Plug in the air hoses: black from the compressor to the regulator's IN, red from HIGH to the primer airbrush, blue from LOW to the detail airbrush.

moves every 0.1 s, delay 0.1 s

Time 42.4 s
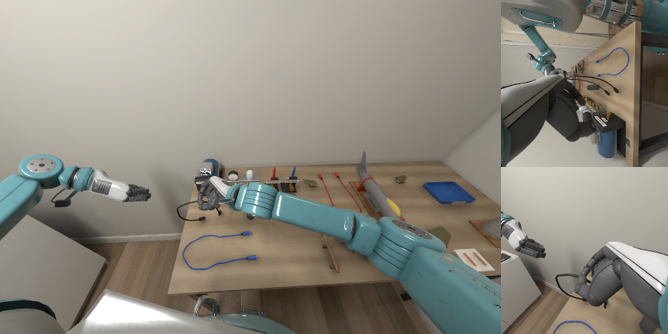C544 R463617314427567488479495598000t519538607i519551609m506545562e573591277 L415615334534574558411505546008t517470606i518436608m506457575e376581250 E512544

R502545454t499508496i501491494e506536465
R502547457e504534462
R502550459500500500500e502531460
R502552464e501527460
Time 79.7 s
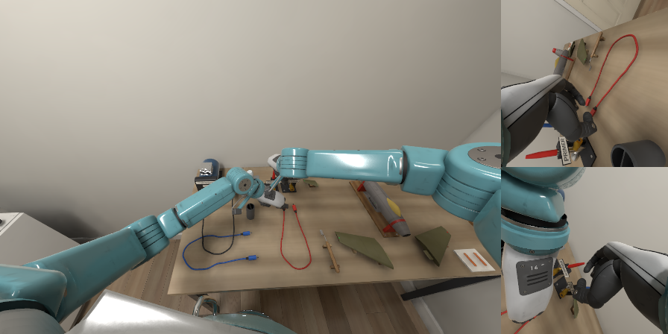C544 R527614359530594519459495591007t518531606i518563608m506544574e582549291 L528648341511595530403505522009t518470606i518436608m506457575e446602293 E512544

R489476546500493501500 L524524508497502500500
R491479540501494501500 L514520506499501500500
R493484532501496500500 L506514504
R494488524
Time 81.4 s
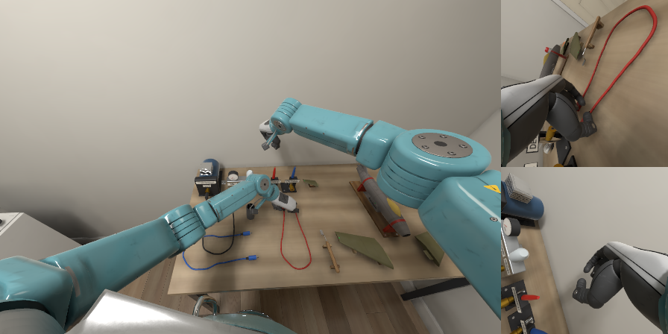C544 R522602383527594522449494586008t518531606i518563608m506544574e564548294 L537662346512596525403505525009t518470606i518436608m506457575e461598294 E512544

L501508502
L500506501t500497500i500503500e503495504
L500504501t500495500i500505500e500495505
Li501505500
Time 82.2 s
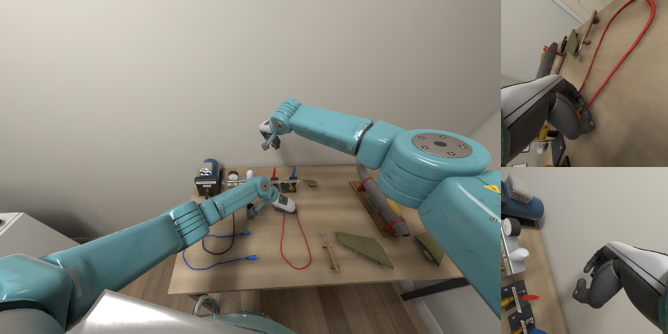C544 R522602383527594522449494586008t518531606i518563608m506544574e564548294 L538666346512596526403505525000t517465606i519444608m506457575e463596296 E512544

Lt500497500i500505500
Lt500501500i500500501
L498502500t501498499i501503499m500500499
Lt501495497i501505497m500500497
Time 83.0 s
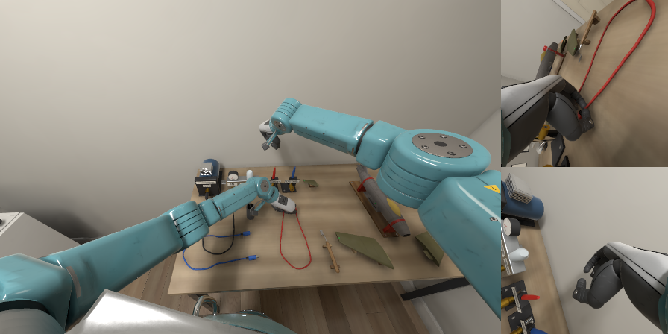C544 R522602383527594522449494586008t518531606i518563608m506544574e564548294 L537666346512596526403505525000t518464606i519447607m506456571e463596295 E512544

L498487502m500500497
L494476505500498500500t501495498i501505498m500500497
L486470508500496500500t500497499i500503499m500500497
L476471510500495500500i500502499m500500497
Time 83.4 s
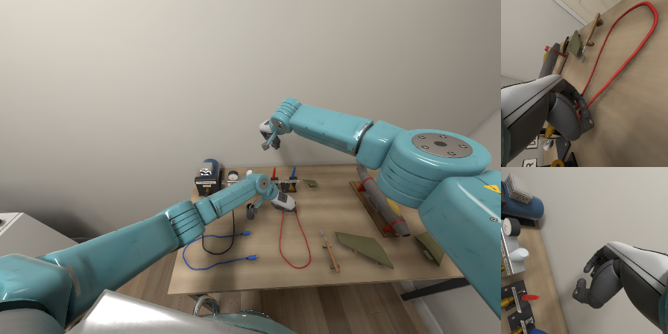C544 R522602383527594522449494586008t518531606i518563608m506544574e564548294 L535659348511596526403505523000t518464606i519447607m506456567e456597297 E512544

L467476509500494499500i501503499m500499498
L461485507499493499500
L459494504499493500500t501496498i501504498
L462503503500494500500t501495498i501505498m500500499
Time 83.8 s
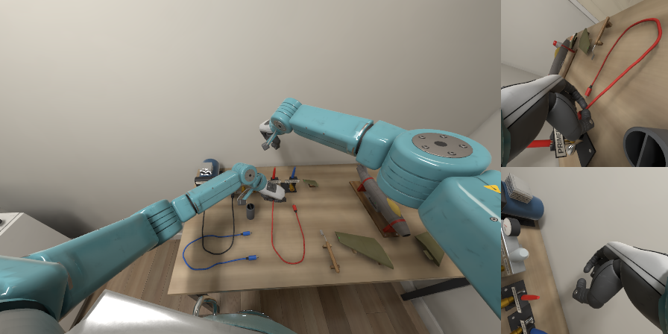C544 R522602383527594522449494586008t518531606i518563608m506544574e564548294 L521651351509596526401506514000t517464606i520447608m506455565e440599297 E512544

L467510501500496500500t500497499i500503499
L475512500500498500500m500500501
L483512500i500503498
L491509501
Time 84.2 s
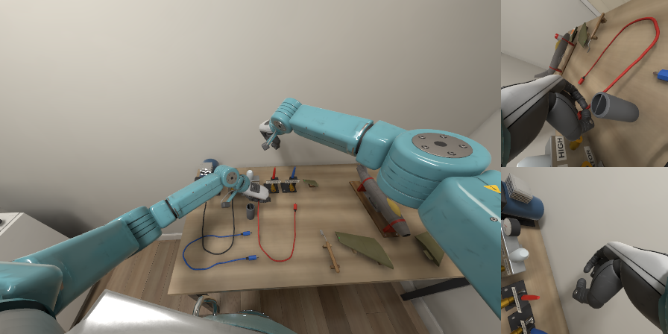C544 R522602383527594522449494586008t518531606i518563608m506544574e564548294 L508655351508596527401506509000t517464607i519447608m506456565e431601293 E512544

hold
hold
hold
L499499501500497500500
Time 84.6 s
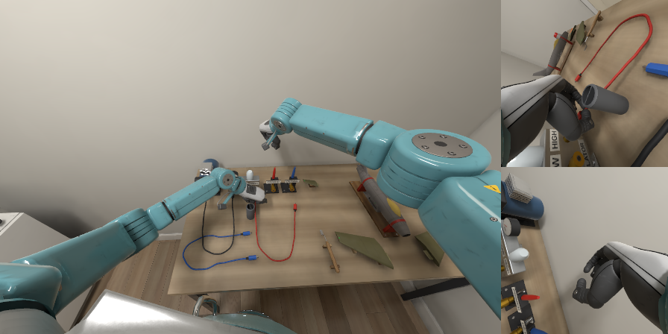C544 R522602383527594522449494586008t518531606i518563608m506544574e564548294 L507656352508596527401505509000t517464607i519447608m506455566e431601293 E512544

L498499503500494500500
L498499504
L499500504
L500500506
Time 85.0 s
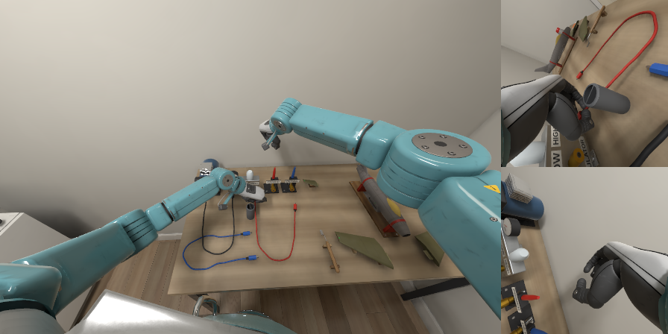C544 R522602383527594522449494586008t518531606i518563608m506544574e564548294 L506655353506596527400505504000t517464607i519447608m506455566e431601293 E512544

L499500507
L499499505
L500499504t501495498i501504498
Li501505498m500500499
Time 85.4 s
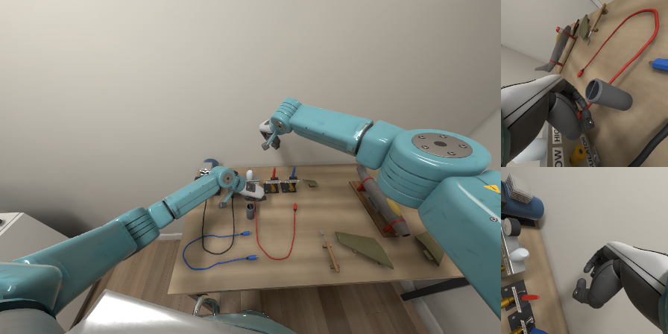C544 R522602383527594522449494586008t518531606i518563608m506544574e564548294 L506656355506596527400505504000t518464606i519447608m506455566e432600294 E512544

Lt501494497i501505497m500500498
Lt500493497i500506497
L500500504t500489495i501510494
L500499507500501500500t501484491i503514491
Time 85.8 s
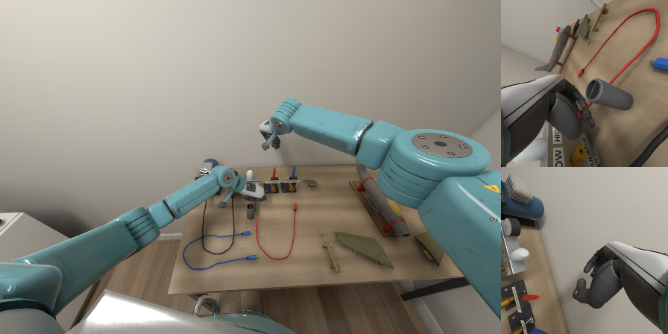C544 R522602383527594522449494586008t518531606i518563608m506544574e564548294 L506656355506596527400505504000t518464606i519447608m506455564e432600294 E512544

L500499510501502500500i503514490
L499499511501503500500
L498499512
L498498513500502499500m500499499
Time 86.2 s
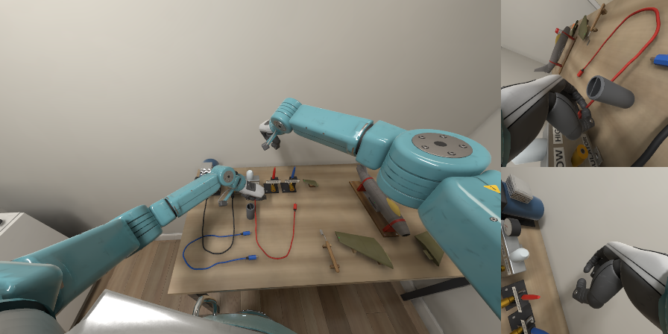C544 R522602383527594523449494586008t518531606i518563608m506544574e564548294 L506656356507596527400505507000t519463606i519448607m506455564e434599296 E512544

L498498514500502499500
L498498514500502500500
L497498513501501500500
L497499513
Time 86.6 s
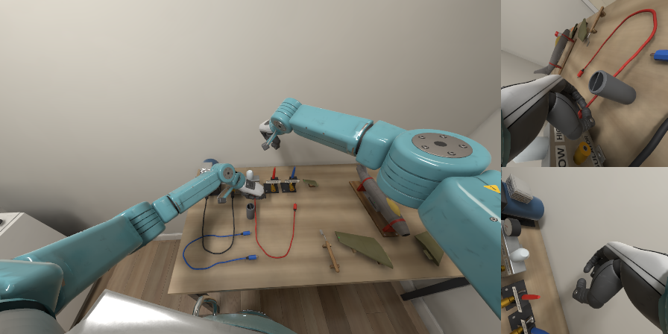C544 R522602383527594523449494586008t518531606i518563608m506544574e564548295 L506656358508596526401506510000t520462605i519447607m506455563e435598297 E512544

L498500510501500500500
L500500504
L501500500
L501501498
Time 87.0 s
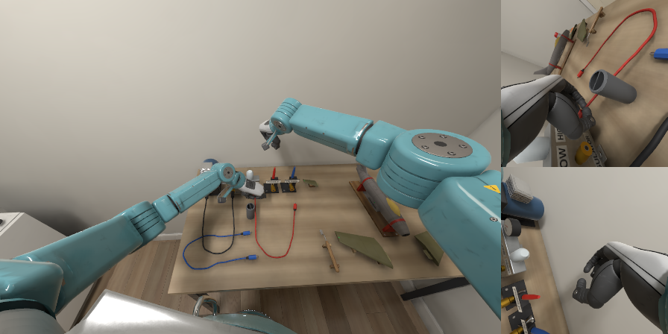C544 R522602383527594523449494586008t518531606i518563608m506544574e564548294 L506656358508596527401506511000t521462605i519447607m506455563e434599296 E512544

L501501497e497499501
hold
L501501498
hold
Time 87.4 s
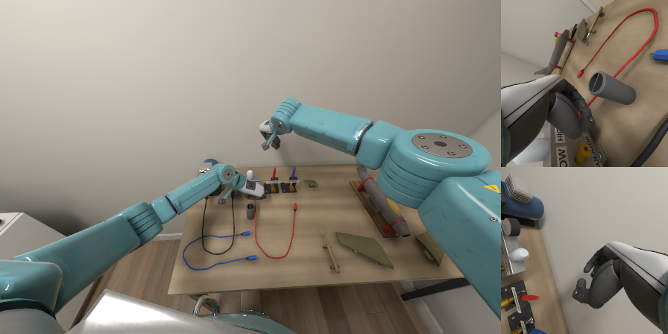C544 R522602383527594522449494586008t518531606i518563608m506544574e564548294 L506656357508596527401506510000t520462605i519447607m506455563e433598296 E512544

hold
L501501498t500487493i503513492m500501501
L501501497t499495497i501504496m500501504
L501501496t498504501i499493499m500501508
L501499495t498507501i499489500m500501509
L502490492t498508501i498489501
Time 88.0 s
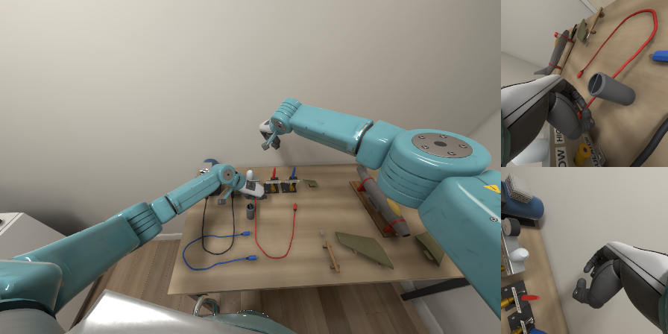C544 R522602383527594522449494586008t518531606i518563608m506544574e564548294 L507655355508596527401506511004t518467606i518440607m506456571e433599296 E512544

L502480491i499494501m500501504
L507476490503501500500t500502500m500500502
L515476490506501499500i500501500
L531479488511503498500t500499500
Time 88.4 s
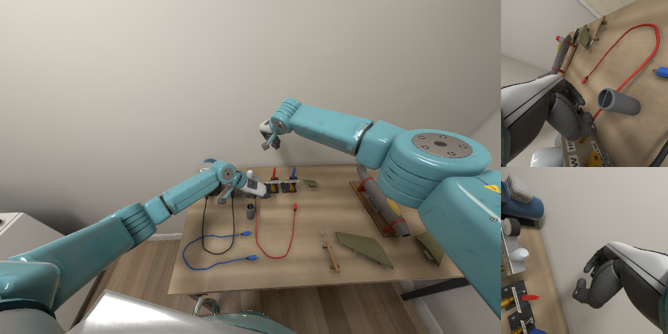C544 R522602383527594522449494586008t518531606i518563608m506544574e564548294 L510646352509595531401506512009t518470606i518436608m506457574e430598295 E512544

L544483487515504497500
L552493486518505496500
L553504487520505496500
L550515487519505496500
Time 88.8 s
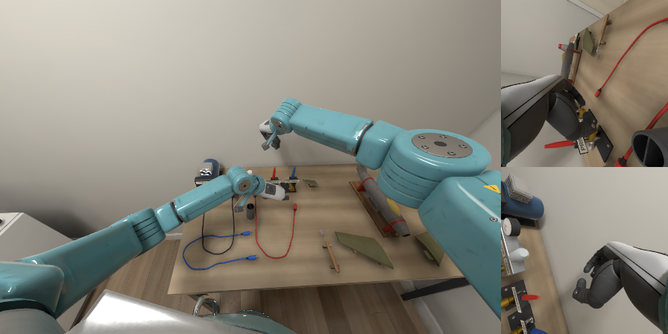C544 R522602383527594522449494586008t518531606i518563608m506544574e564548294 L533643347517582555402506521008t517470606i518436608m506457574e439602292 E512544

L544522489517504497500
L535527493514503498500
L527527496510503498500
L517524499506502499500
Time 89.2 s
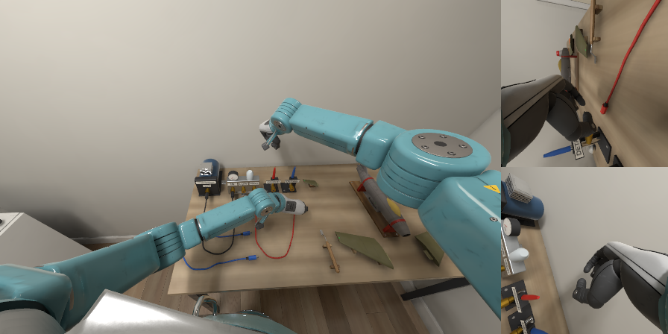C544 R522602383527594522449494586008t518531606i518563608m506544574e564548294 L547653344522570567404505526008t517470606i518436608m506457574e451606287 E512544

L509518502
L503510502
L500504501
hold
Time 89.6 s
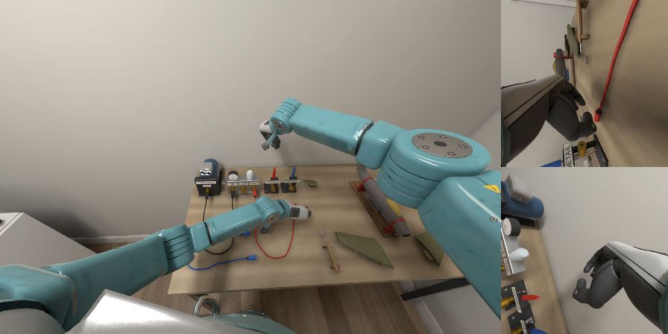C544 R522602383527594522449494586008t518531606i518563608m506544574e564548294 L549657345522570568404505526008t517470606i518436608m506457574e455606287 E512544

hold
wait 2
L500504502
L501508503
L502510503
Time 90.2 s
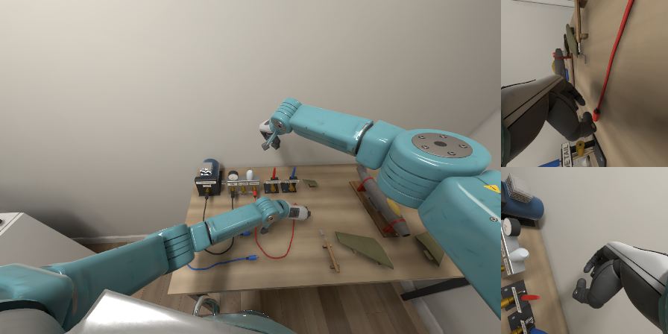C544 R522602383527594522449494586008t518531606i518563608m506544574e564548294 L549659346522570568404505526008t517470606i518436608m506457574e455605287 E512544

L501510503
L501510503
L500510502
L500508501
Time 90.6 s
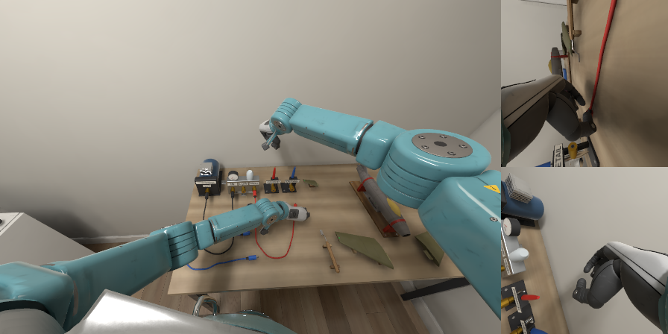C544 R522602383527594522449494586008t518531606i518563608m506544574e564548294 L549663347522570568404505526008t517470606i518436608m506457574e458604288 E512544

L500506501t500498500i500503500
L500504501t500496500i500505500
L500503500t500496500
Lt501497500i501505500
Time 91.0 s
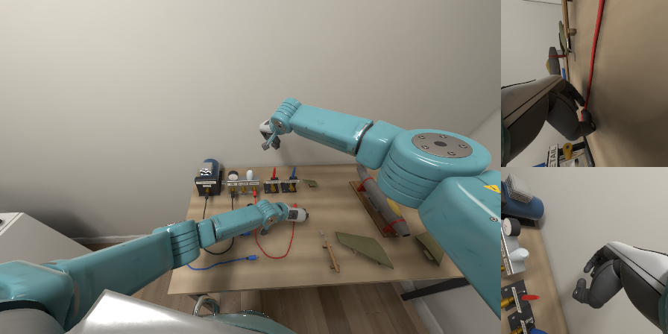C544 R522602383527594522449494586008t518531606i518563608m506544574e564548294 L549665347522569568404505526003t517467606i518440608m506457574e459603289 E512544

Lt501498500i501505500
Lt501498500i501505500
Lt500498500i500505500
Lt500497500i500505499
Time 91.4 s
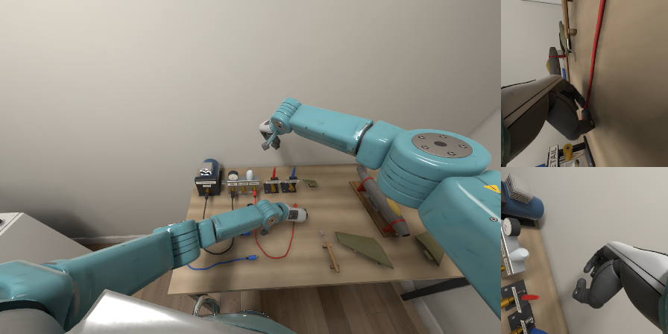C544 R522602383527594522449494586008t518531606i518563608m506544574e564548294 L549665347523569568404505526000t517464606i519445608m506457574e459603289 E512544

Lt500501500i500501500
Lt501498499i501503498m500500499
Lt501495497i501506496m500500497
Lt501494497i501507496
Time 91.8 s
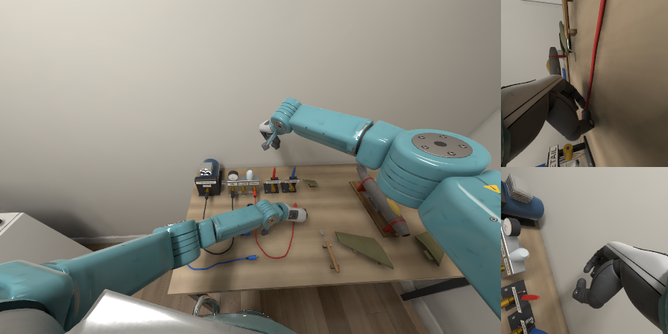C544 R522602383527594522449494586008t518531606i518563608m506544574e564548294 L549665347523569568404505526000t517464606i519445608m507457573e459603289 E512544

Lm500500497
Lm500500497
L499497499500500500500m500500497
L499487499500499500500m500500497
L497479500500497500500i501506497m500500497
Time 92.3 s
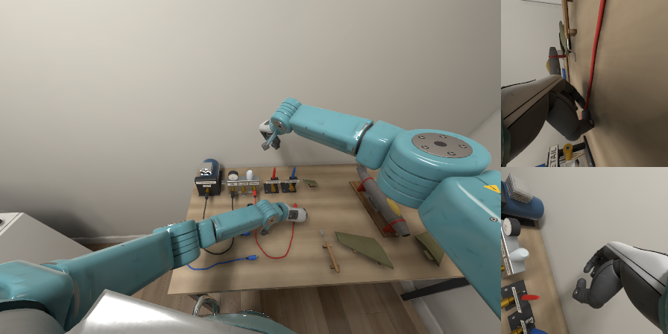C544 R522602383527594522449494586008t518531606i518563608m506544574e564548294 L549664347522570568404505526000t518464606i519446608m507456569e458604288 E512544

L491477501500494500500t501497498i501504498m500500497
L481482501500490500500m500500497
L470489502500485500500t500496498i501505498m500499498
L464495503501484500500t500495498i501505497m500499498
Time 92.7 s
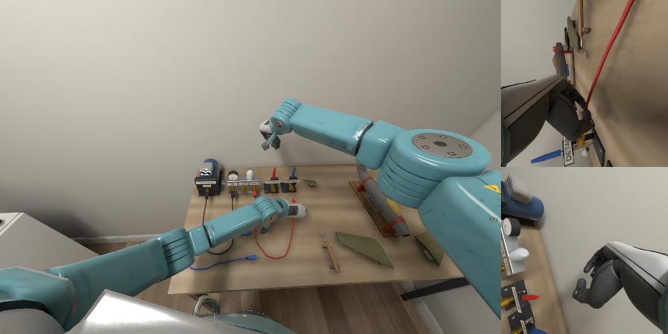C544 R522602383527594522449494586008t518531606i518563608m506544574e564548294 L541655347513570570401505513000t518465606i519446608m507456565e452610280 E512544

L465498504501486500500i501506497
L473499506500489500500t501493497
L482500508500492500500t501494498
L490501511t500496499i500504498
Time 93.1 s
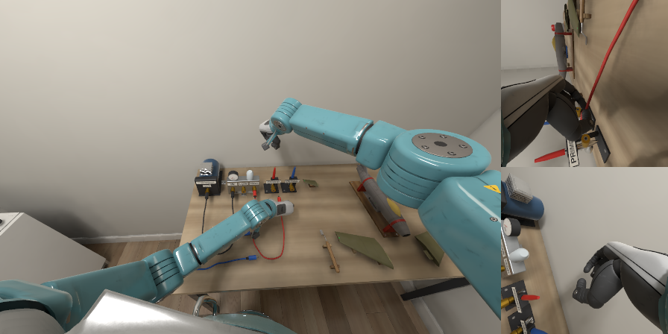C544 R522602383527594522449494586008t518531606i518563608m506544574e564548294 L530654349502570572400505497000t518465606i519446608m507455563e448615273 E512544

L495502513m500500501
L498501512i501504498
L500501507500499500500m500500502
hold
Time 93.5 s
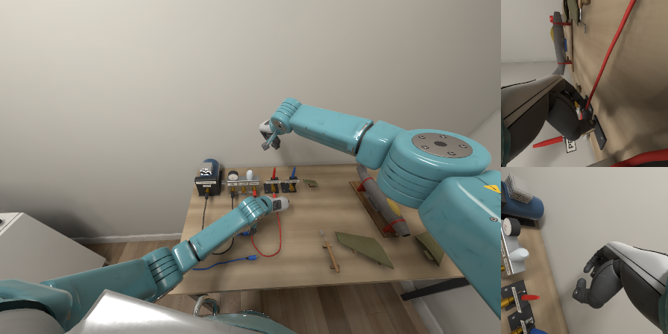C544 R522602383527594522449494586008t518531606i518563608m506544574e564548294 L527655354500569572400505495000t518464607i519446609m507455564e448613275 E512544

hold
hold
L500499502498501500500
L500499504496501500500
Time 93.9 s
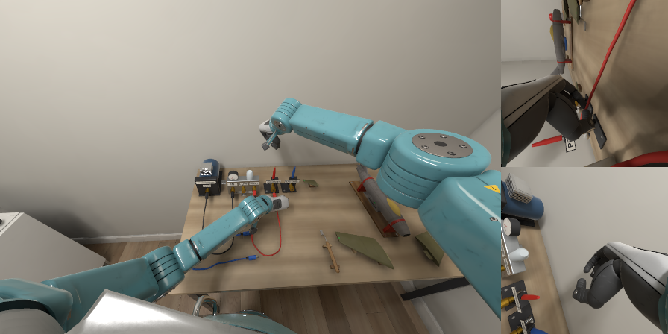C544 R522602383527594522449494586008t518531606i518563608m506544574e564548294 L528655354500570572400505494000t518464607i519446609m507455565e449613276 E512544

L500499505
L500500505
L499500505
L499500506
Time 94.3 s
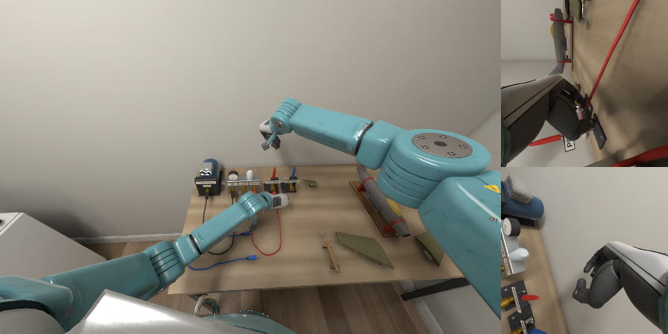C544 R522602383527594522449494586008t518531606i518563608m506544574e564548294 L528655356500572569400505495000t518464607i519446609m507455565e449612279 E512544

Lt500496498
Lt500495498i500505497
Li500506497m500500499
Lt500494497i501506496m500500498
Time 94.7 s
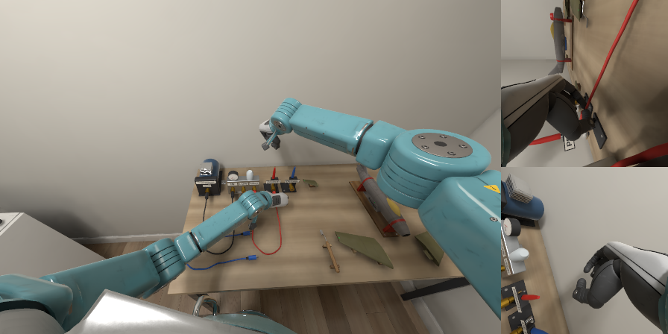C544 R522602383527594522449494586008t518531606i518563608m506544574e564548294 L528655357500572569400505495000t518464607i519446609m507455565e449611279 E512544

Lt500493497i501507496
L499499504500501500500t501489494i502511493
L498498507500504500500t502484491i504515490
L497497510500505500500t502483490
